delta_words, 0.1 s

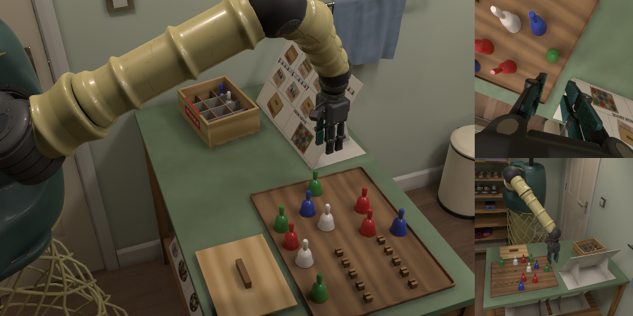R 217 971 1281, 0 100 0, -46 0 89, 37. Base. Camera 1125, -2 62 78, 100 4 0

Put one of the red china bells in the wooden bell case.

R right 34 down 1 near 46 tipaway 0 B500500500
